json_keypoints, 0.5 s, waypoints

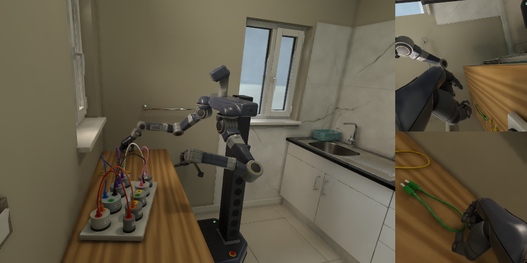R 643 -327 877, 0 0 -100, 100 6 0, 11, tips 17 29 106, 18 65 108, 6 43 74, -10 40 66, -21 39 60. L 350 172 980, 60 -59 -54, 70 72 0, 25, tips 15 -19 124, 15 -74 125, 6 -43 74, -10 -40 66, -21 -39 59. Base. Camera 620 1343 1504, -29 -92 -26, -96 29 6
{"right": {"points": [643.0, -326.9, 996.6, 627.3, -327.8, 876.6, 657.9, -326.0, 876.5], "thumb": [17.3, 28.6, 106.4], "index": [17.8, 65.3, 107.8], "middle": [6.2, 43.1, 74.3], "ring": [-9.8, 40.1, 66.1], "little": [-21.4, 38.9, 59.5]}, "left": {"points": [277.5, 242.8, 1045.6, 365.1, 188.4, 980.4, 334.0, 156.5, 980.4], "thumb": [14.9, -19.3, 124.0], "index": [14.9, -74.2, 124.9], "middle": [6.0, -43.3, 74.3], "ring": [-9.8, -40.1, 66.4], "little": [-21.1, -39.5, 59.3]}, "base": [0.0, 0.0, 0.000]}

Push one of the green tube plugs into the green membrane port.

{"right": {"points": [650.6, -328.5, 981.7, 635.8, -329.4, 861.6, 666.9, -327.2, 861.8], "thumb": [17.2, 28.0, 106.7], "index": [17.4, 65.7, 107.7], "middle": [6.1, 43.4, 75.0], "ring": [-10.0, 39.6, 65.8], "little": [-21.1, 38.9, 59.1]}, "left": {"points": [277.3, 243.2, 1045.4, 364.9, 188.7, 980.3, 333.9, 156.9, 980.3], "thumb": [14.6, -19.3, 124.5], "index": [14.9, -74.5, 125.6], "middle": [5.8, -43.3, 74.2], "ring": [-9.9, -40.0, 65.8], "little": [-20.9, -39.5, 59.3]}, "base": [0.1, 0.6, 0.000]}
